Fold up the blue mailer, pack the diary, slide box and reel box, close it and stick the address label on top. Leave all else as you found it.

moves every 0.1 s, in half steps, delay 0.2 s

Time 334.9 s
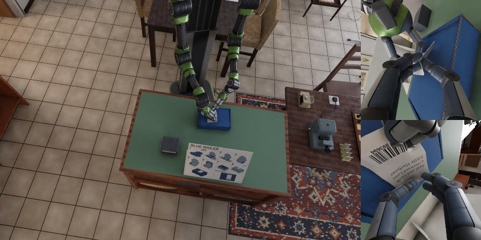C565 R581923453566569469563427472005t500488645i512510647m488510647e521857543 L583919474442528423489590541000t500506644i512495645m488496646e619860591

Rt500496502 L500500500
R501508502t500492503
Rt500491504 Lm500507496
Rt500489504
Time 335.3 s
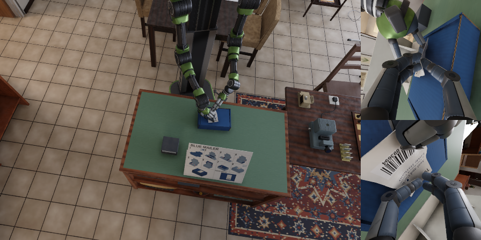C565 R581926453566569469563427472000t500495643i512510647m488510647e521857543 L583920474442528423489590541000t500507645i512494646m488497645e618860591

Rt500488505
Rt500487505
Rt500486505 Lt500494498i500507497m500506498
Rt500484505 L498496501t500498499i500502499m500502499
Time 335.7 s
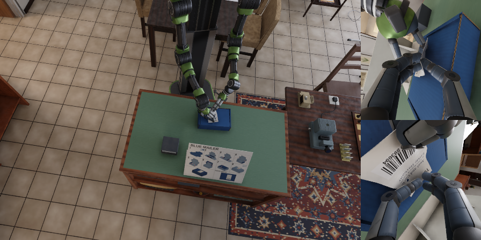C565 R581926453566569469563427472000t500494643i512510647m488510647e521856542 L583920473442528423489590541000t500507645i512494646m488497645e618860591

Rt500483506 L498494501t500501500i500499500m500499500
Rt500483506 L498492501t500502500i500498500m500498500
R499510503t500482506 L499492503t500503500i500497500m500496500
Rt500482506 L502492516t500504500i500496500m500495500
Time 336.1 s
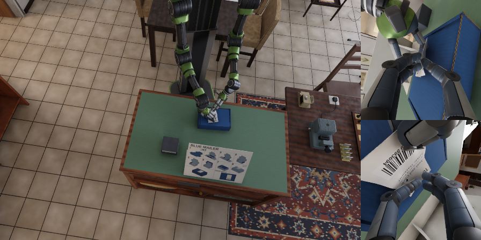C565 R581926453566569469563427473000t500493644i512510647m488510647e521856543 L583919473442528423489590541000t500508645i512493646m488496645e618860591

Rt500481506 L508494533t500511500i500489500m500487501
Rt500480506 L518494551t500511499m500488501
Rt500479506 L532488561t500507498m500491501
L553478566
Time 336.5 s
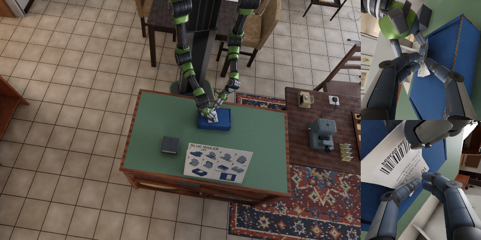C565 R581925453566569469563427472001t500492644i512510647m488510647e521857543 L584918475443528423489591541012t500518647i512488646m488490646e618860592

Rt500478506 L572468564t500498498
L587458558t500498498m500499500
Rt500478505 L593454554t500497499m500499500
R498514505503500501500 L597450552
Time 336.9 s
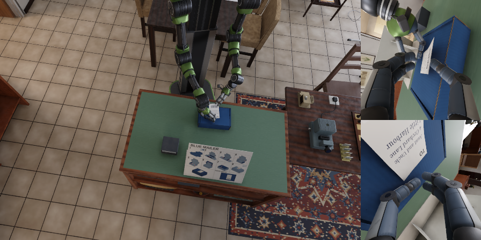C565 R581925453566568468563427473003t500490645i512510647m488510647e521856542 L593914486442528423489590541026t500525645i512481646m488482646e616859604

L597450552t500498501
R498516505t500478505 L585454548t500498501
L569462539
L542476523t500499501
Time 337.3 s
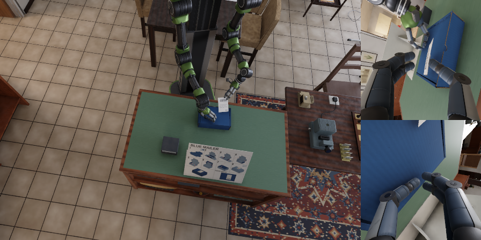C565 R582925453566568468563427473003t500490645i512510647m488510647e521856542 L608907494442528423489590541024t500522644i512481646m488481646e610858608

Rt500477505 Lt500499501
hold
L500500500
hold
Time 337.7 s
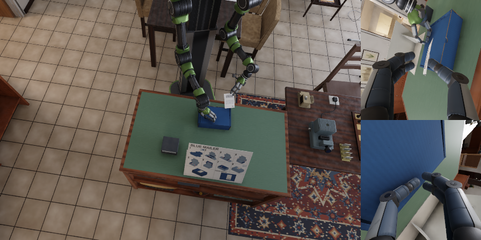C565 R582925453566568468563427473003t500490645i512510647m488510647e521856542 L617902499442528423489590541023t500521646i512481646m488481646e606857607

Rt500477505
R498516505t500476505 Lt500501500
hold
L499500496
Rt500476504
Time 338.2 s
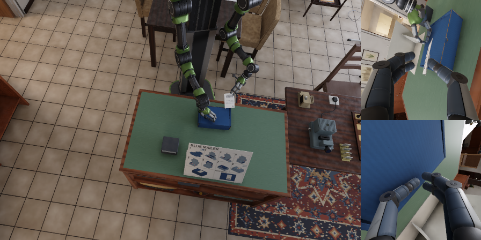C565 R582925453566568468563427473004t500489645i512510647m488510647e521856542 L617902499442528423489591541023t500521646i512481646m488481646e606857607

hold
hold
L499500498
hold
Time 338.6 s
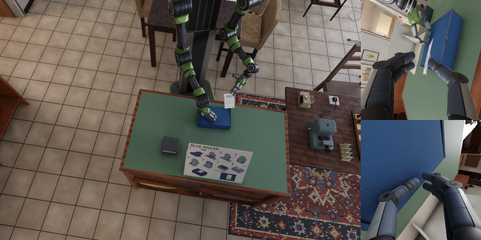C565 R582925453566568468563427473005t500488645i512510647m488510647e521856542 L617902499442528423489590541023t500521646i512481646m488481646e607857607

Rt500477506
R496510506 L490502491
R494496506 L474504475501504502500
R488482508 L456506460499508504500
R479468514503502501500 L443508448500510506500t500500499
R472462516t500485503 L435508443501510508500
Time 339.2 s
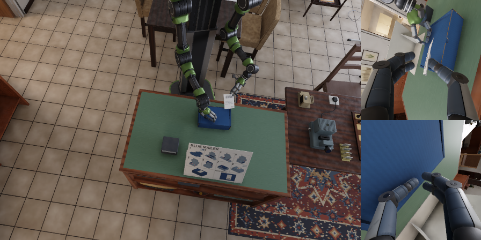C565 R582923453566568468563427473009t500484647i512510647m488510647e521857543 L615903497441528424489590541023t500521646i512481646m488481646e609858606

R472462516503504501500t500492501 L432508441501510508500
R478470514t500507499 L433506443501510508500
Rt500517496 L434506441500512506500
Rt500518496 L437510442500512506500
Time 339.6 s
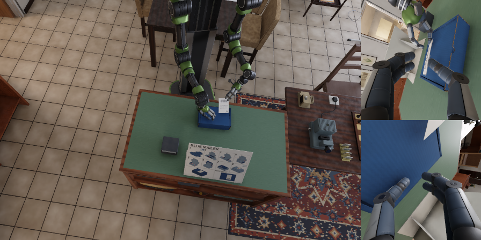C565 R578918455565569468563428470025t500468650i512510647m488510647e518858547 L604904486436525428487590542023t500521645i512481646m488481646e615860599

L442514444500510506500
Rt500506498 L451520452t500500501
L464526464501504504500
L477532478503502501500
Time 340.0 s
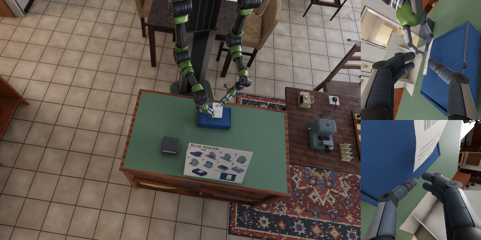C565 R577916456564570468563428470007t500486647i512510647m488510647e518858547 L594906477431523431486589543023t500521645i512481646m488481646e618860591

L489534493506502500500
L496536506508500499500
L500536513510500499500
L501536515512500498500
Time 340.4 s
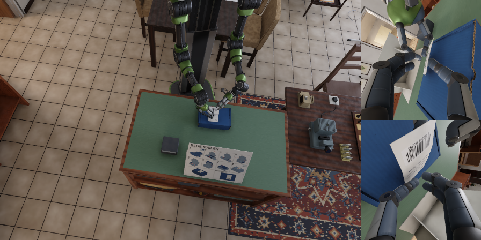C565 R577916455564570468563428470005t500488646i512510647m488510647e518858547 L589911472429522433486588545023t500521646i512481646m488481646e619860584

L501534515512500498500
L500526511510500499500
L498514507
hold
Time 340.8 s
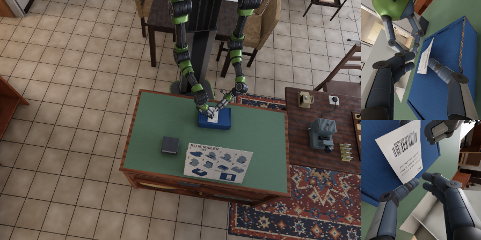C565 R577916456564570468563428470005t500488646i512510647m488510647e518858547 L589917474429527435486585550023t500521646i512481646m488481646e619860583

L499500503
hold
hold
hold
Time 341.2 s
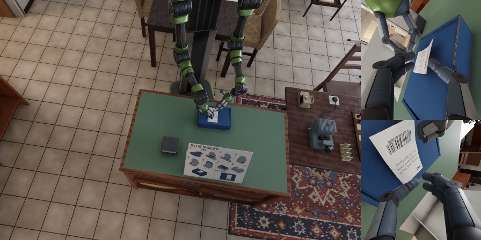C565 R577916456564570468563428470005t500488646i512510647m488510647e518858547 L589919475429529435487584553023t500521646i512481646m488481646e619860583

hold
L499498504
Lt500500499
hold
R499498503
hold
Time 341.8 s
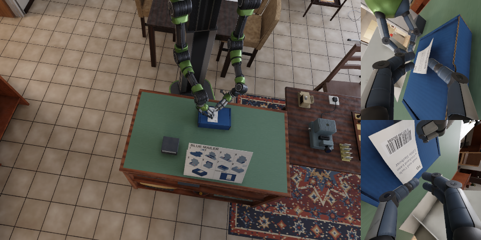C565 R577917455564570468563428470005t500488646i512510647m488510647e518858547 L589919475429529435487584553023t500521645i512481646m488481646e619860583

hold
R515512501
R531528497497500499500 Lt500500501
R533540499
R525544499
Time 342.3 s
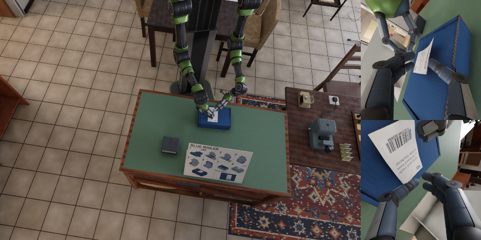C565 R578918455564570468563428470005t500488646i512510647m488510647e519858546 L589919475429529435487584553023t500521645i512481646m488481646e619860583

R513540500
R505534502
R499522503
R498510505t500497501
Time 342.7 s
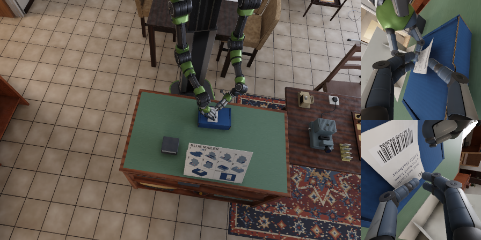C565 R582924455565569468562428471005t500488646i512510647m488510647e520857545 L589919475429529435487584553023t500521646i512481646m488481646e619860583

R499492504t500494503
R501474508t500492503
R502464523t500492503
R503466537
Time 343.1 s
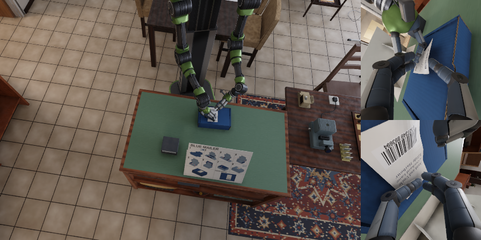C565 R582926455565569467562427471000t500493644i512510647m488510647e521857544 L589919475429529435487584553024t500521646i512481646m488481646e619860583

R502484542t500501500
R500504536 Lt500500499
R499518522
R500526511
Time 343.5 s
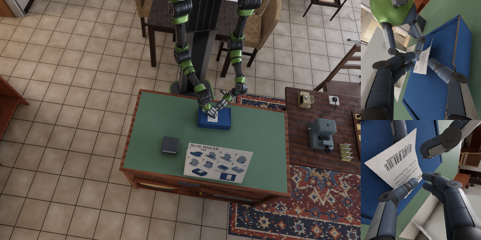C565 R583921460565569467563428471006t500487646i512510647m488510647e518858550 L589919475429529435487584553024t500521646i512481646m488481646e619860583

R499528504
R501526502
R499520503 Lt500499500
Rt500495502 Lt500498500
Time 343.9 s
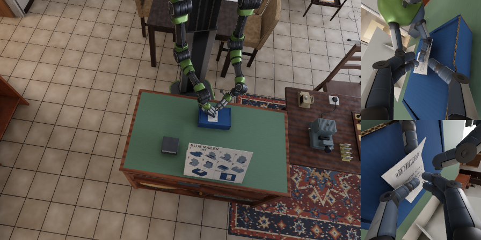C565 R583925462565569468562428471003t500490645i512510647m488510647e518859551 L589919475429529435487584553024t500522645i512481646m488481646e619860583

Rt500492503
Rt500490503 Lt500497499
Rt500488504 Lt500496499
Rt500487504
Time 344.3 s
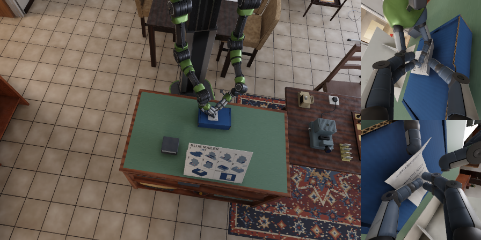C565 R583926462565569467562428471000t500495643i512510647m488510647e518858550 L589920475429529435487584553026t500523646i512481646m488481646e619860583

Rt500486505
Rt500485505 Lt500496499
Rt500484505 L501498504t500496499
Rt500483506 L500500506t500496499
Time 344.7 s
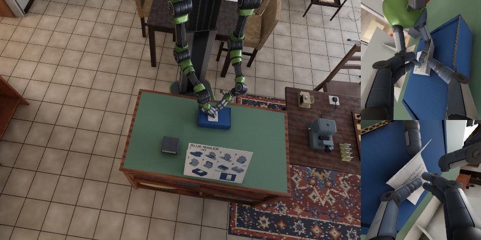C565 R583926462565569467562427471000t500494643i512510647m488510647e518858550 L589920475429529435487584553025t500522646i512481646m488481646e619860583

Rt500482506 L501500510t500496499
Rt500481506 L502500512
Rt500481506 L502500512
Rt500480506 L500500513t500495498
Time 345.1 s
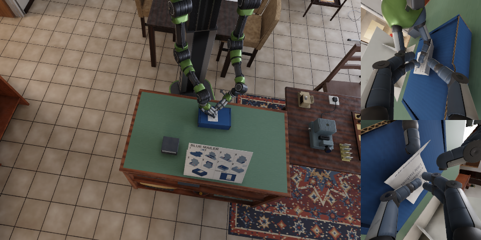C565 R583926462565569467562427471000t500493644i512510647m488510647e518858550 L589920476429529435487584552024t500522646i512481646m488481646e619860584

Rt500479506 L500500513
Rt500479506 L500500513t500499500
Rt500478506 L501500508t500502501
L501500508t500503501
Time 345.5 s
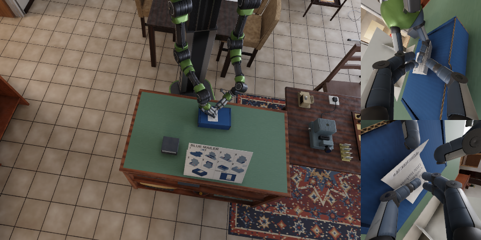C565 R583926462565568467562427471001t500492644i512510647m488510647e519858550 L589920478429529435487584552020t500518644i512481646m488481646e619860585

Rt500478506 L501500508
Rt500477506 L499500509
L499500509
Rt500476506 L499500509
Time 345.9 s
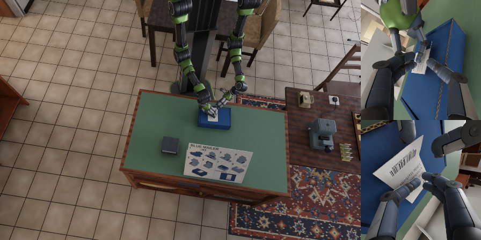C565 R583925462565568467562427471002t500491645i512510647m488510647e519858550 L590920479429529435487584553023t500520645i512481646m488481646e619860586

L501500508
Rt500475505 L501500508
Rt500475505 L500500506
L498500507
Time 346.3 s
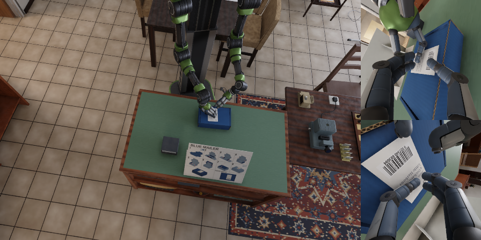C565 R583925462565568467562427471003t500490645i512510647m488510647e519858550 L590920481429529435487584553023t500520645i512481646m488481646e618860588

Rt500475505 L498500507
L499500509
Rt500475505
L499500504
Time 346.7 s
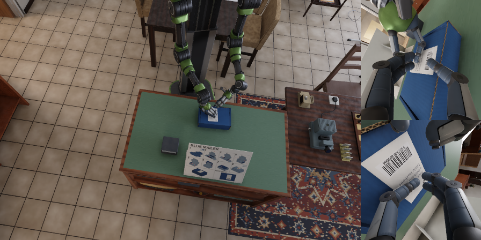C565 R583925462565568467562427471003t500489645i512510647m488510647e519858550 L590920482429529435487584553023t500520645i512481646m488481646e618860589

Rt500474505
hold
hold
hold
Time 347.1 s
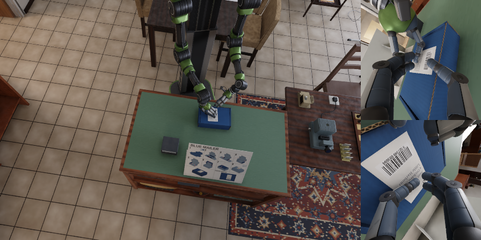C565 R583925462565568467562427471004t500489645i512510647m488510647e519858550 L590920483429529435487584553023t500520645i512481646m488481646e618860590

hold
Rt500474506 L497500499
hold
hold
Rt500474505
L499502498
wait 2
R495500504 L507488513t500505500i500495500m500495500
R494482500 L515478524t500513500i500487500m500487500
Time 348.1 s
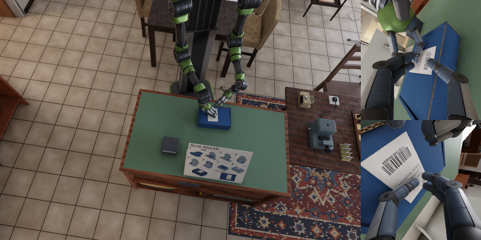C565 R583925462565568467562427471005t500488645i512510647m488510647e519858550 L590920483429529435487584553023t500520645i512481646m488481646e618860589

R493474486t500475505 L523470530502500495500t500520500i500479500m500479500
R492478471 L529466528504498488500t500525500i500475500m500475500
R492498467t500488502 L542466528509496478500t500526500i500473500m500473500
R494520472t500495501 L558466526513494470500t500526500i500475500m500474500
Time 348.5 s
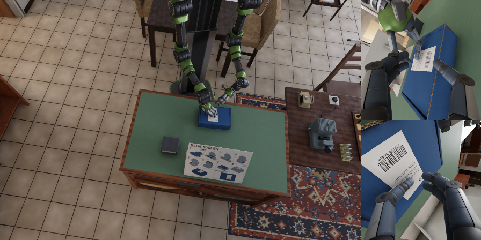C565 R583921460565569468562427471020t500473650i512510647m488510647e519858549 L594916487430532436489584554062t500540646i512461647m488461647e617860595

R497536484t500499501 L575468531517494464500t500523500i500477500m500477500
R499544492t500501500 L587470535518494460500i500486500m500486500
R501536497t500498501 L595476540519494459500t500510499i500489499m500490499
R502524499t500494502 L600480543519494457500
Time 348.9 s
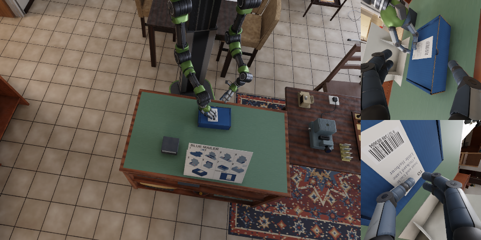C565 R582924456565569467562428471009t500484647i512510647m488510647e520857545 L605911492440550437503580560122t500570646i512431647m488431647e615859599

R503502501t500490503 L605482543519494457500i500497500
R503482503 L605484545519494457500
R504474518t500488503 L606484547519492457500
R505474537 L605486550519492457500
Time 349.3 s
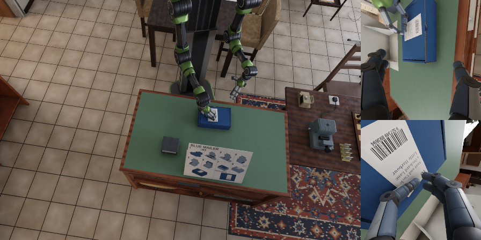C565 R582924456565569467563428471007t500486647i512510647m488510647e520857545 L623908500458569442519570569126t500575645i512426646m488426646e613859601

R502482552t500497501 L602486553519494457500
R502492559t500506498 L598488554519494457500
R502510546t500509497 L594490549519494457500
R502526529t500508498 L588492543518494460500
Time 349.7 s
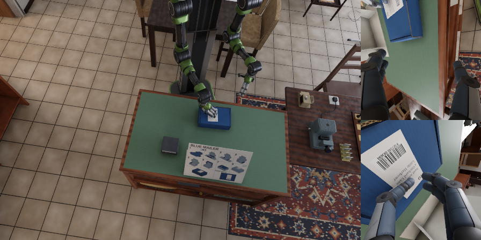C565 R583921462564569467563428471014t500479648i512510647m488510647e519858550 L640906507476582448531558576126t500575645i512426647m488426646e612859602

R500536513 L577496536517494464500
R499534504 L563498528515494469500
R499522503 L546500522512496474500
R499512503t500497501 L531502516508498480500
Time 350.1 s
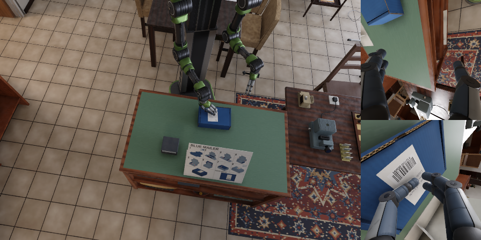C565 R583925466565569467562428471002t500491645i512510647m488510647e517859554 L656905515499590457539540583126t500575645i512426647m488426646e612859602

R499490503t500494502 L519502510504498488500
R500472506t500492503
R502466518t500492503
R503470531t500497501
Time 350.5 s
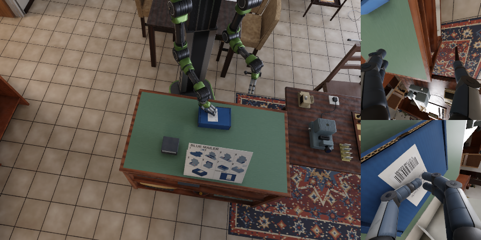C565 R583926467565569467562428471001t500492644i512510647m488510647e517859554 L660905517507591460542534584126t500575645i512426647m488426646e612859602

R501494533t500501500
R501516525t500502499
R500532513
R499534504
